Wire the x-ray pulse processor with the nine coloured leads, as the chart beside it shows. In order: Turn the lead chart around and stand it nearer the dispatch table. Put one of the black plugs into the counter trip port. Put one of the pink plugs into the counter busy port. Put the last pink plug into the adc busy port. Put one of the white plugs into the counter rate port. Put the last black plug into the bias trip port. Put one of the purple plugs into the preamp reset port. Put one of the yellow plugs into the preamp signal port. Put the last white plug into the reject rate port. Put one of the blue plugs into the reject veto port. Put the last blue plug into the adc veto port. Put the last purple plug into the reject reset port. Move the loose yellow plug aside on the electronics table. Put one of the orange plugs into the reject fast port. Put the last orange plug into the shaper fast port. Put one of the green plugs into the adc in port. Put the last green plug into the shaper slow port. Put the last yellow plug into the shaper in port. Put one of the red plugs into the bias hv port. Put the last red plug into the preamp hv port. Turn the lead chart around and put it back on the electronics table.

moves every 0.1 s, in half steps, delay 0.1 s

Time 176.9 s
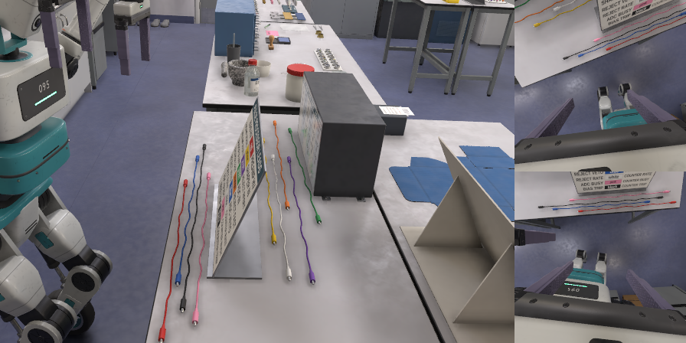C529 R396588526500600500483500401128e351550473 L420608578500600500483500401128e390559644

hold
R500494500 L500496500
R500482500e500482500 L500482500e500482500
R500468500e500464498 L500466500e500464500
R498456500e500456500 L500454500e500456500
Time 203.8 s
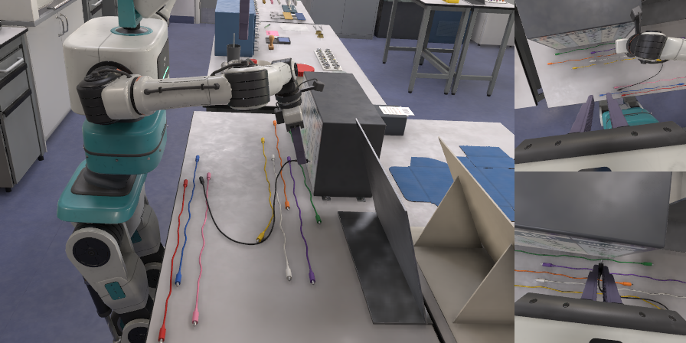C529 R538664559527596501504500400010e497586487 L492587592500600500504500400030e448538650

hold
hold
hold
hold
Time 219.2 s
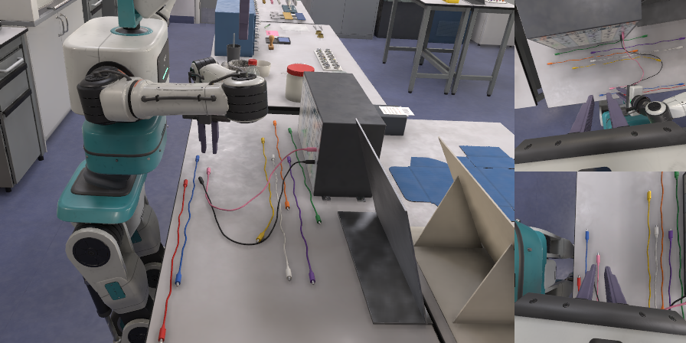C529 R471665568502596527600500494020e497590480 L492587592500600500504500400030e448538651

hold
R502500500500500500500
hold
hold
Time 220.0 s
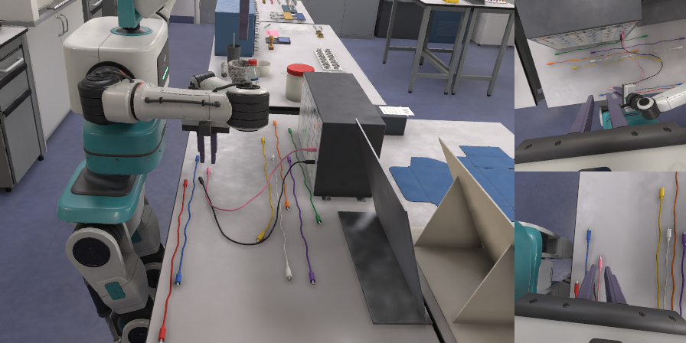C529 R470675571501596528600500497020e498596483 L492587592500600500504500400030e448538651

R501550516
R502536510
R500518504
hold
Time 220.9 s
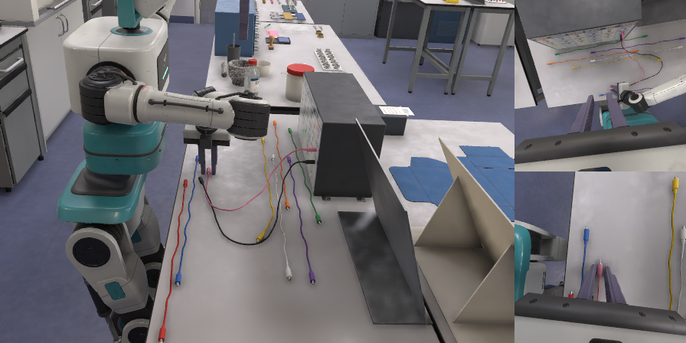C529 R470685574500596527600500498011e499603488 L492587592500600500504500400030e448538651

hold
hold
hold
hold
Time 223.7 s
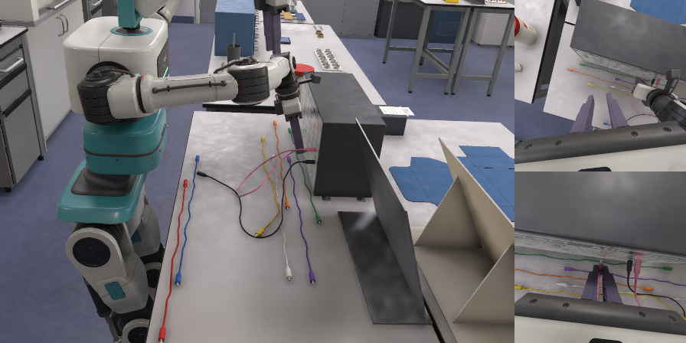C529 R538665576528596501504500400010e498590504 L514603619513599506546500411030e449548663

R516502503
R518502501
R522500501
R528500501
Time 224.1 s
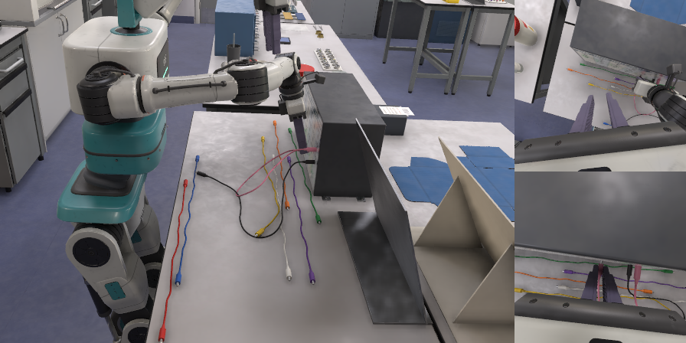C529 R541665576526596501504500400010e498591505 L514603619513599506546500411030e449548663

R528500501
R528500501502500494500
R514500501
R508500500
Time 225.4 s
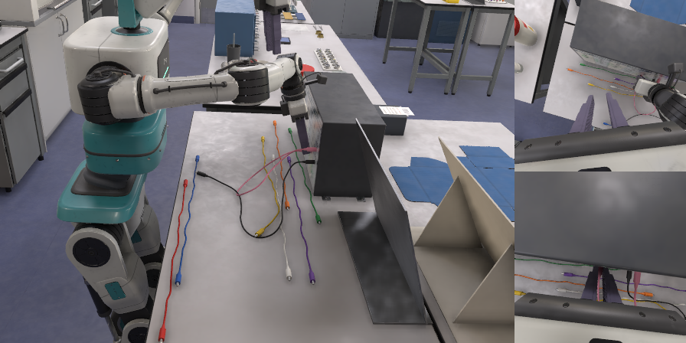C529 R542665576528596502504500400010e498591505 L515603619513599506546500411030e450548663

hold
L500500500
hold
hold
R492470500500502500500
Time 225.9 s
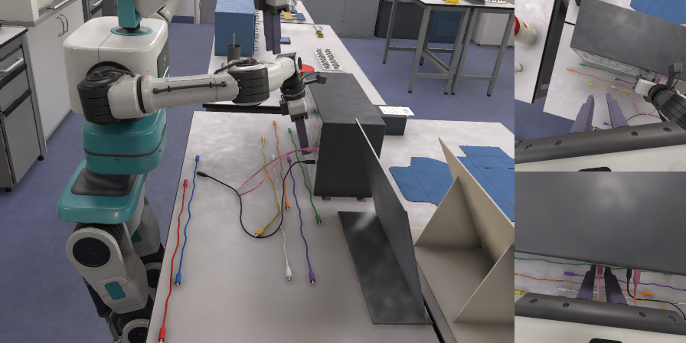C529 R542665576527596501504500400020e498591505 L514603619513599506546500411030e449548663

R486440495500508500500
R487420475500524500500
R490422450500538502500
R490448415500544504500e494458446
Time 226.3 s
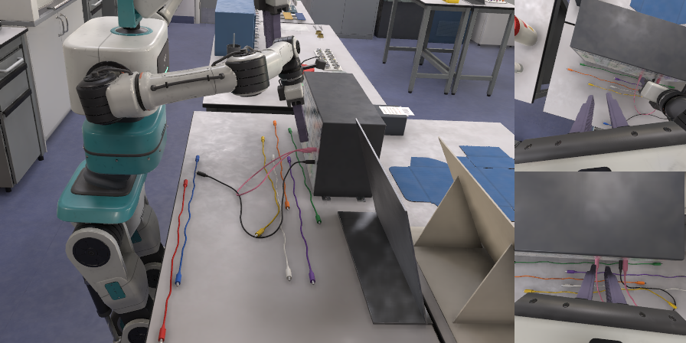C529 R539651573528596498492501400020e497584503 L514603619513599506546500411030e449548663

R485482389500542504500
R483498377500542502500
R483500375500542502500
R481500375500540504500
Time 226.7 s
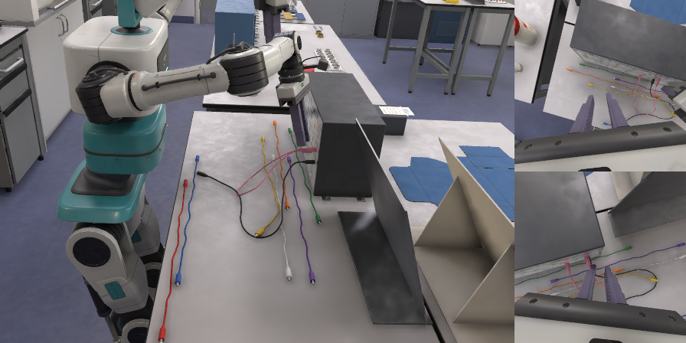C529 R536646549524597491460501408020e496578487 L514603619513599506546500411030e449548663

R481502375500540504500
R481502375500540504500
R483502377500540504500
R483502377500540502500
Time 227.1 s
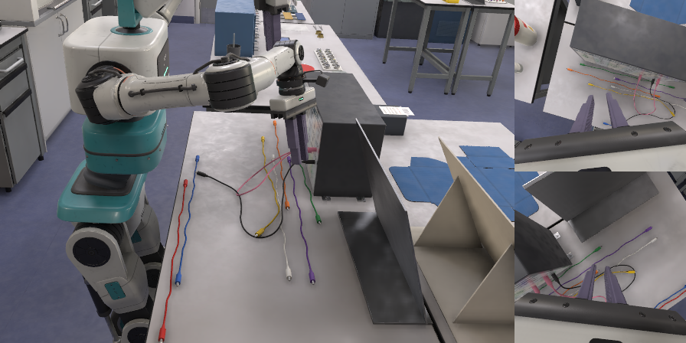C529 R532646521519597485434501425020e490578465 L514603619513599506546500411030e449548663

R481502377500540502500e451502422
R483504379500540502500
R483510381500540502500
R485530385500542502500
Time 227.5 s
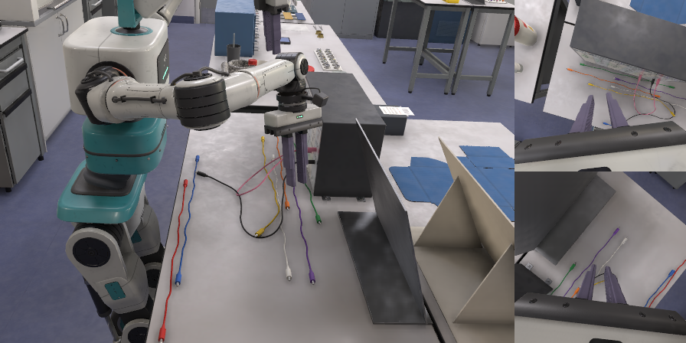C529 R529647494512597481414501448020e479580447 L514603619513599506546500411030e449548663

R484550395502542502500
R486566407502540502500
R489572421500534500500
R494564448498522500500
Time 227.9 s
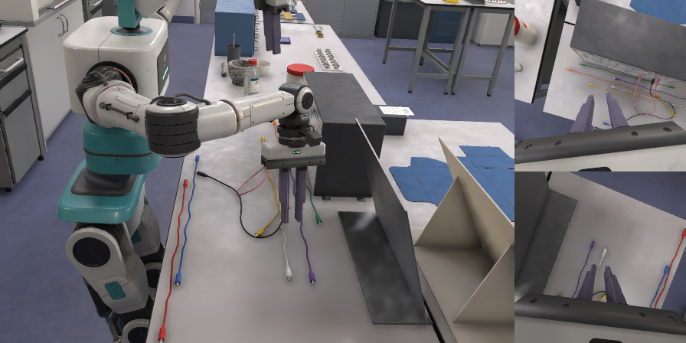C529 R525659472505598480403500477020e468587434 L514603619513599506546500411030e449548663

R497550470500512500500
R501526488e498504498
R500508496
hold
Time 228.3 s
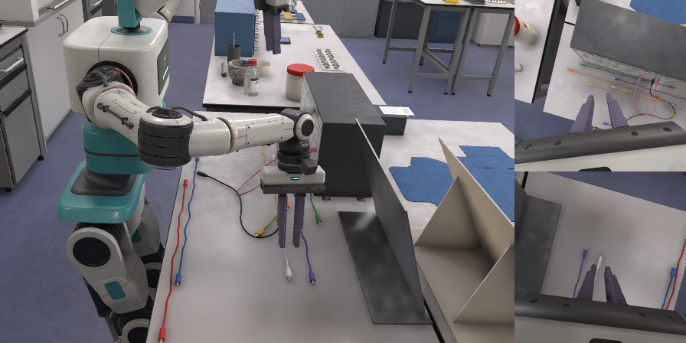C529 R525668466503598480401500485020e466591432 L514603619513599506546500411030e449548663

hold
R502524494
R503548488
R503562486
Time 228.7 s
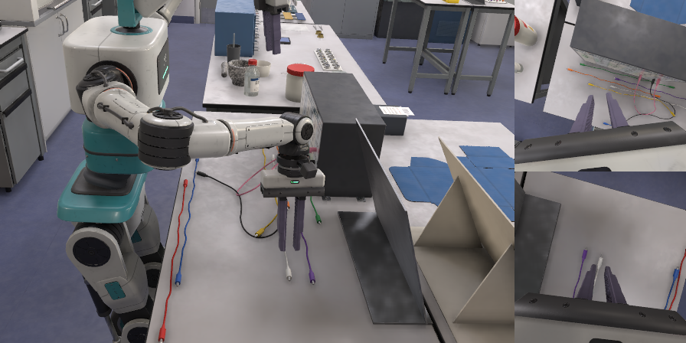C529 R525672465503598480401500485020e466591432 L514603619513599506546500411030e449548663

R503562486
R502552490
R502536494
R500518496
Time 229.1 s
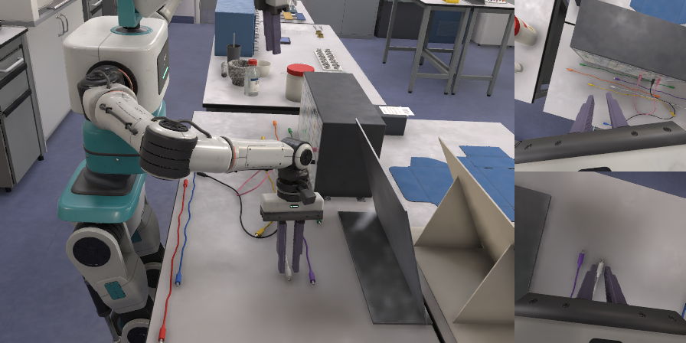C529 R526684462503598480401500485020e467596432 L514603619513599506546500411030e449548663

R500506498
hold
R500500500500500500479
hold
hold
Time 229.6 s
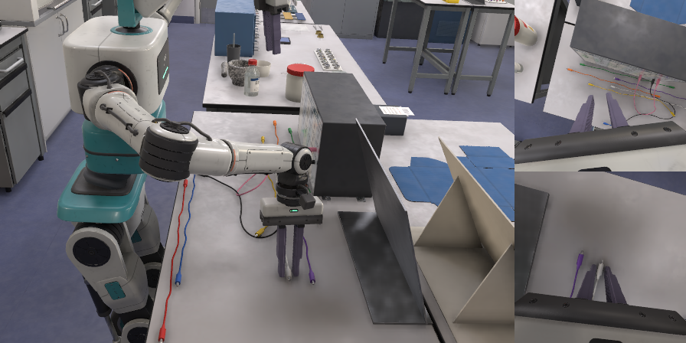C529 R526685462503598480401500485020e467597432 L514603619513599506546500411030e449548663

hold
hold
hold
hold
hold
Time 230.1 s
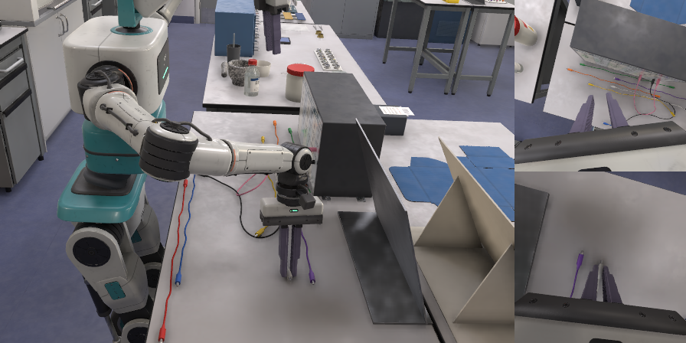C529 R526685462503598480401500485011e467597432 L514603619513599506546500411030e449548663

R500470508
R499438518500496500500
R503414534500480500500e504464506
R504400550500464502500
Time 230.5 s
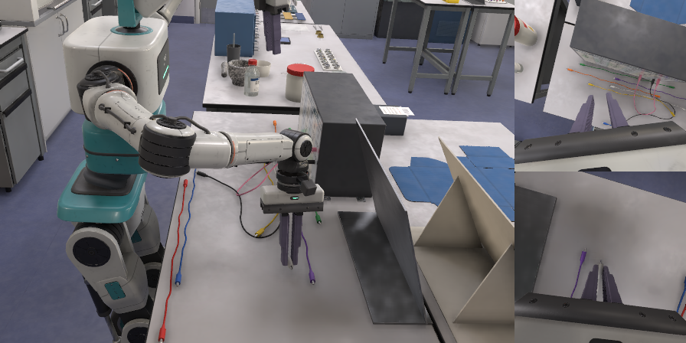C529 R526676465504598480402501482011e466595432 L514603619513599506546500411030e449548663

R506394558498458502500
R507398562500454500500
R509412576500452500500
R510428593500450502500
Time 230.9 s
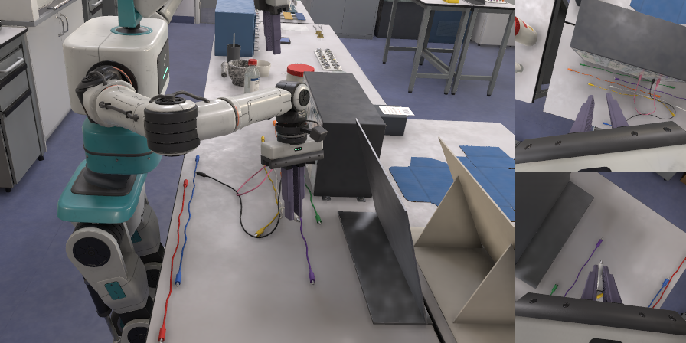C529 R527654478511598482413501450011e468586434 L514603619513599506546500411030e450548663

R513454609500452502500e548468554
R515478619500454500500e551472564
R515490623500454498500e551480568
R515492623502454500500e549488572
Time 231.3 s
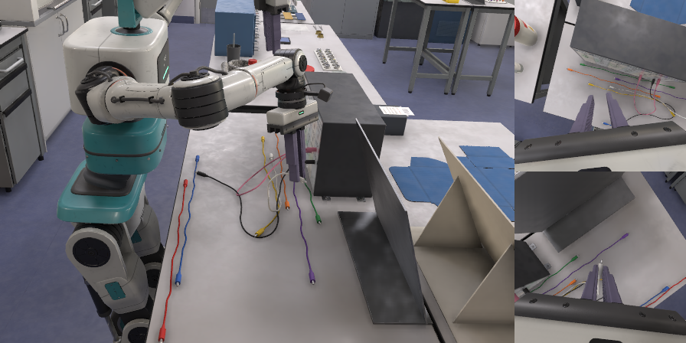C529 R530645503516598486437499422010e478579446 L514603619513599506546500411030e449548663

R513492623502454500500e547494576
R515492623502454500500e543494582
R515492623502454498500e536494584
R515492623502454498500e532498587
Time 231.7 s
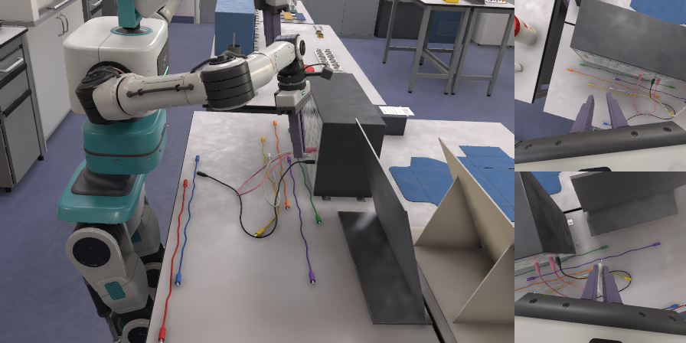C529 R533643530519598493468499405010e489577464 L514603619513599506546500411030e449548663

R515494617502458498500e526502587
R516500603500462500500e520506583
R519510575500472500500e513512561
R520518547502482498500e508514536
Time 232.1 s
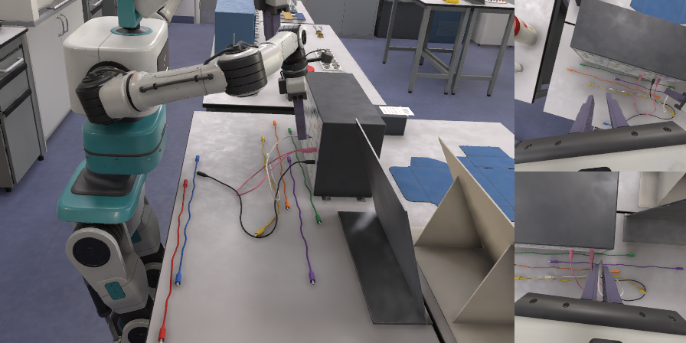C529 R536643555520598499499499400010e495577483 L514603619513599506546500411030e449548663

R515516521
hold
hold
hold
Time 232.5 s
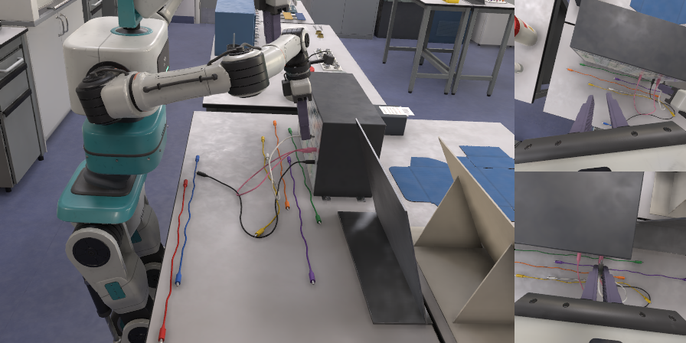C529 R538645559521598501504500400010e496579489 L514603619513599506546500411030e449548663

hold
R506498500
R512498501
R516500501
R520502501
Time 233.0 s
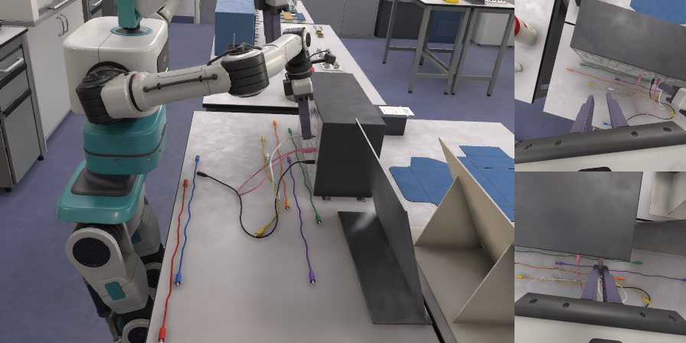C529 R540645559521598501504500400010e496579489 L514603619513599506546500411030e449548663

R522500501
R526500499
R528500499
R528500499
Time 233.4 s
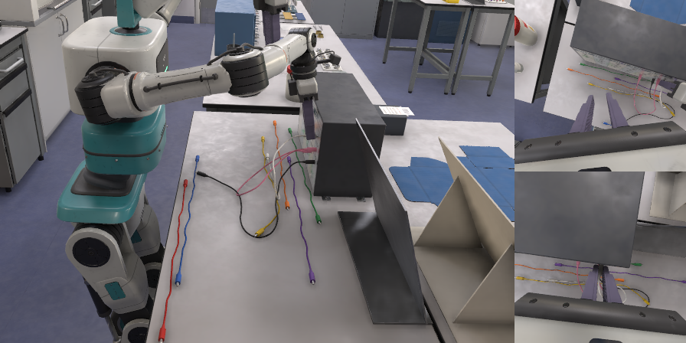C529 R542645559519598501504500400010e496580491 L514603619513599506546500411030e449548663

R514500499
R508500498
R502500498
R496500498
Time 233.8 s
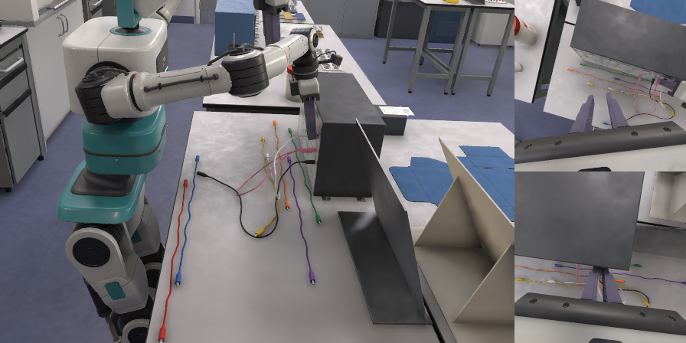C529 R543645559520598501504500400010e496580491 L514603619513599506546500411030e449548663

hold
R496500500
hold
hold
R496500498500500502510
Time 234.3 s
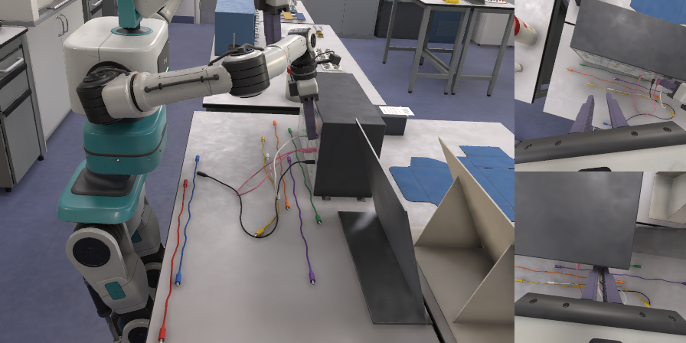C529 R543645559521598501504500400010e496580490 L514603619513599506546500411030e450548663

hold
hold
hold
hold
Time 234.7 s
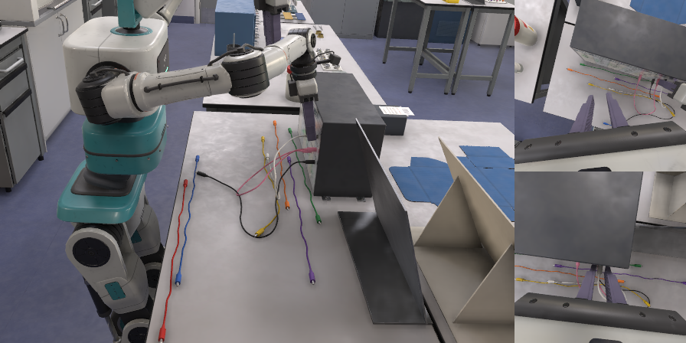C529 R542645559520598501504500400020e496580490 L514603619513599506546500411030e449548663

hold
R488476499
R474454497500502500500 L500504498500498500492
R451458474500508500500 L499522488500488500500
R428476449500516502500 L499548476502476498500
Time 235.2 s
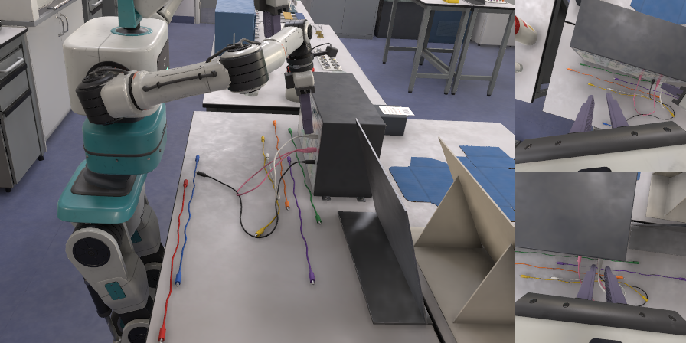C529 R538639558521598501503500400020e496577489 L514604619513599506548500412030e450548663

R425488427500518504500 L502570464504464496500e529506485
R430496413500518506509 L502584456504456494500e539506476
R432500407500518506500 L502592452504452494500e544500460
R434500405500518504500 L500596452504450496500e546496446
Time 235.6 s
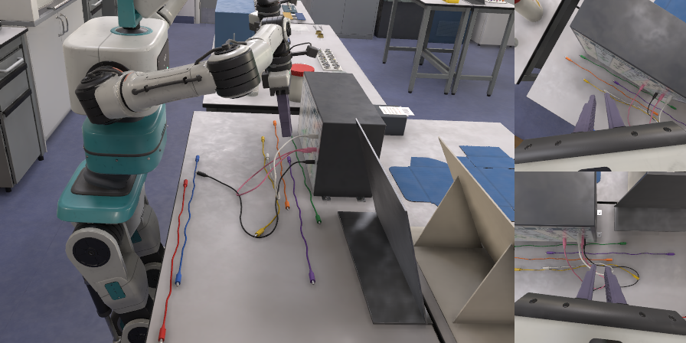C529 R523636541519598499489501401023e491574472 L515621610513598513571500429022e456549659

R434500405500518504500 L500596452504450496500e551498436
R432500407500518506500 L500596454504450496500e559516440
R432500407500518506500 L500600462504450496500e564536447
R434500409500518506500 L501602472504450496500
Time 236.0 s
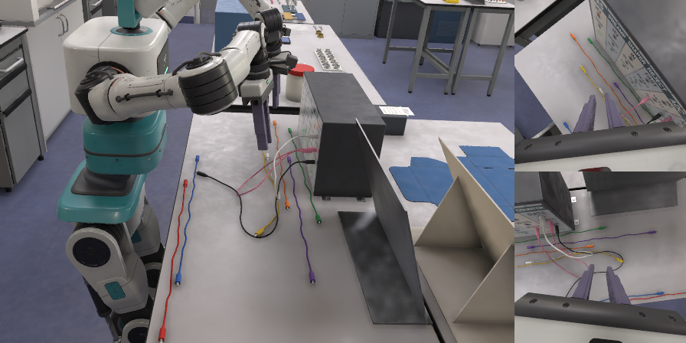C529 R508636521517599497476501403029e481574452 L514642600508597522592501461022e468550646

R438500413500518506500 L501598484504452496500
R443500420498516504500e433514435 L500590496504458498500
R455500436498512504500 L500570504502472498500
R468500457500508504500 L500550506500488498500
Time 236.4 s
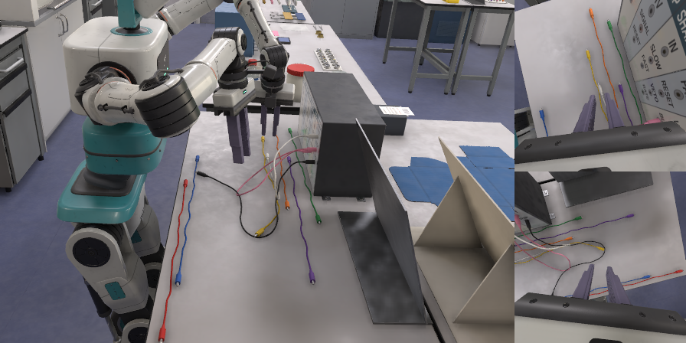C529 R495636502515599495464501407029e466578435 L515663597501596527600501494022e479559635

R483500477 L500526506
L500508502500500500500
hold
hold
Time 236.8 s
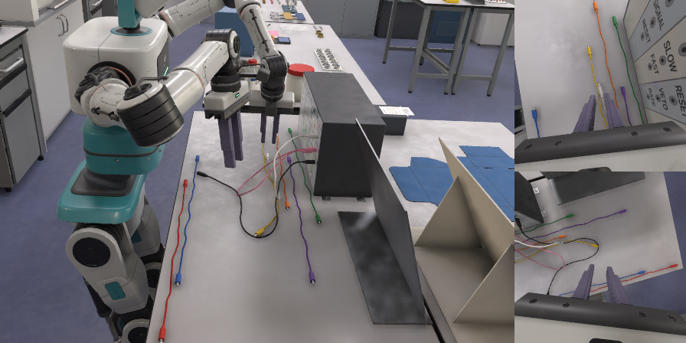C529 R492636498513599495462501407029e460580431 L515668598501596528600500497022e482562634

L500522506
L499546514500498500500e515536515
L501562518e519552525
L501564516e519560525
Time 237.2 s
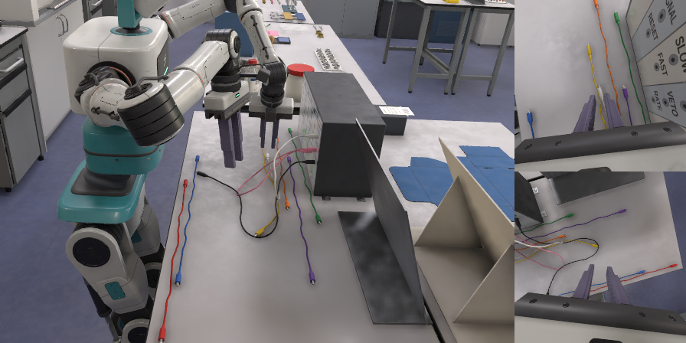C529 R492636498513599495462500407029e461580431 L514675600500596528600500498022e483566635

L499552512e513556525
L500536508e507544522
L502518506e503524514
hold
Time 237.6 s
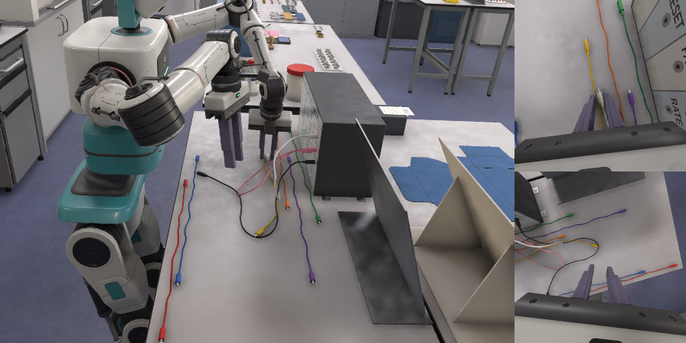C529 R492636498513599495462500407029e461580431 L514685603500596528600500498021e487578640

L500502500500498500500
L498500500500498500478
hold
hold
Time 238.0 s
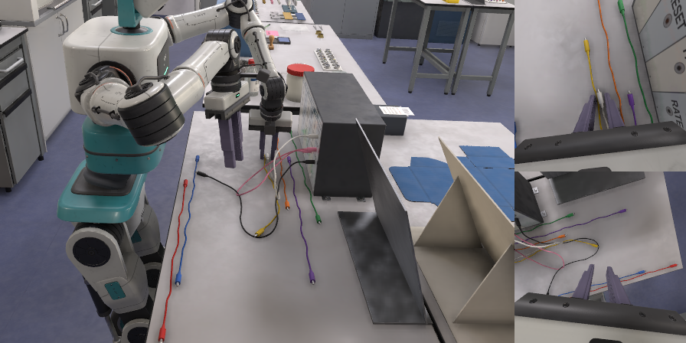C529 R492636498513599495462500407029e461580431 L515685603500596528600500499021e487579640

hold
hold
hold
hold
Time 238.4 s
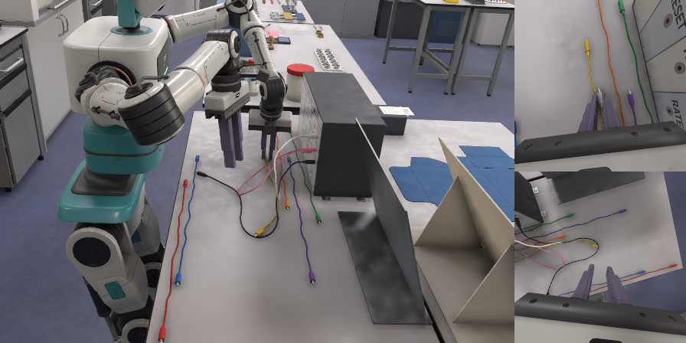C529 R492636498513599495462500407029e461580431 L514685603500596528600500499011e487579640

hold
hold
hold
hold
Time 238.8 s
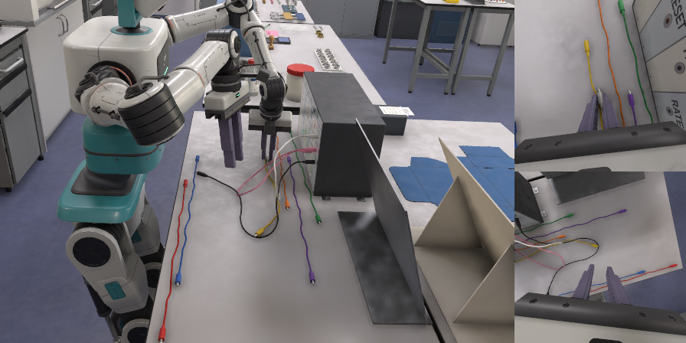C529 R492636498513599495462500407029e461580431 L515685603500596528600500499011e487579640

hold
L500502500500500500515
hold
L500496500
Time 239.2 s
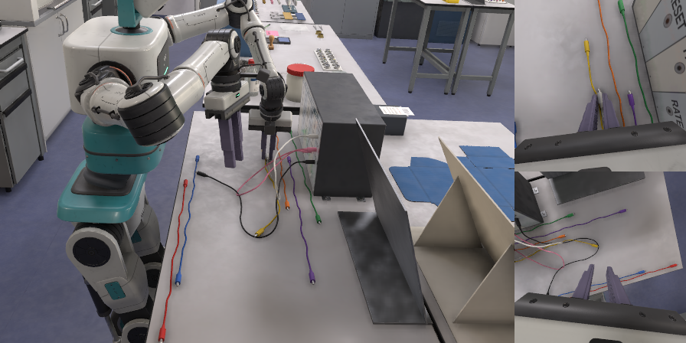C529 R492636498513599495462500407029e461580431 L515685603500596528600500499011e487579640

L500480494
L499460488
L499442484
L499438482
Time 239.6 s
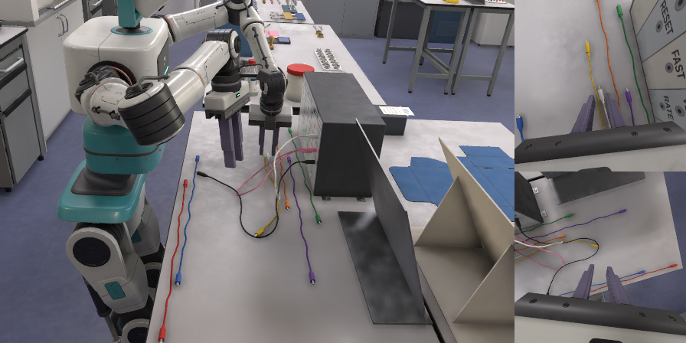C529 R492636498513599495462500407029e461580431 L514679601500596528600500499026e486577640

L501448484
L501462488
L500478494
Le498492494
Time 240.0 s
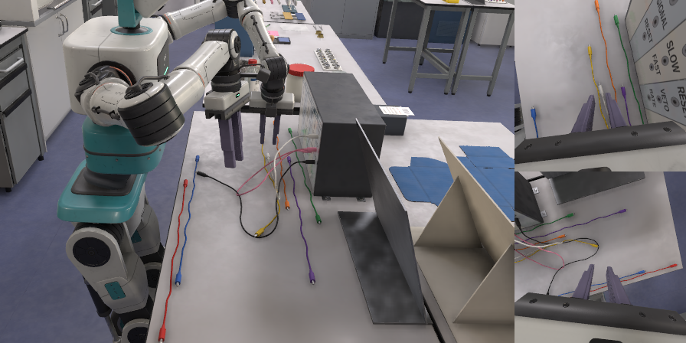C529 R492636498513599495462500407029e461580431 L514669598500596528600500499026e484571640

hold
hold
L500492500500514500497
L500482500500532500500
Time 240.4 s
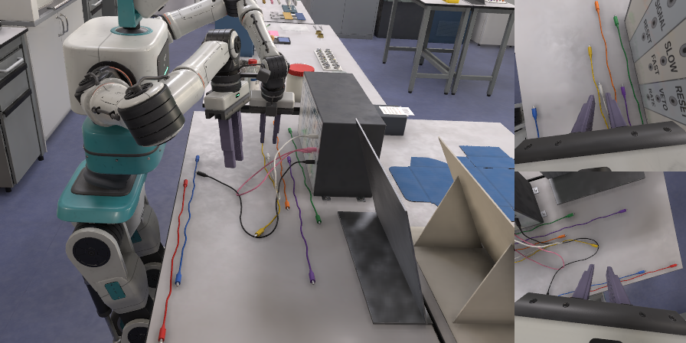C529 R492636498513599495462500407029e461580431 L514668598501596528600500498026e484570639

R498500500 L500474502500546500500
L500470500498554500500
L500466500498558500500e477480527
L500466500500558502500e477480527
